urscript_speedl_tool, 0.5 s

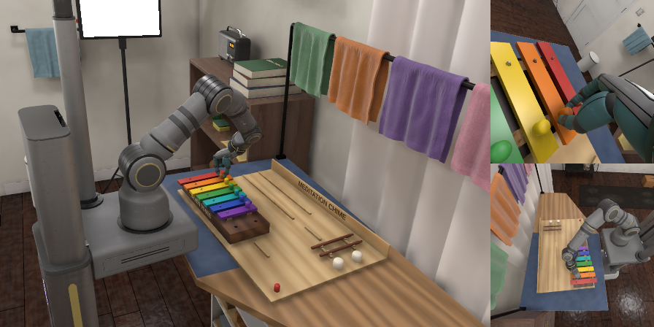R -51 750 1437, 0 100 -1, -81 1 59, 5, tips 13 27 104, 13 51 106, 6 38 53. Base. Camera 838, 2 44 90, 100 -4 0

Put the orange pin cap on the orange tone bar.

speedl(in_tool([0.000, 0.000, 0.000, 0.00, 0.00, 0.00]), a=5)
rq_move(214)
set_thumb([0.000, -0.016, 0.001])
set_index([0.000, 0.018, 0.001])
set_middle([0.000, -0.002, 0.004])
set_base([0.000, 0.000, 0.000])
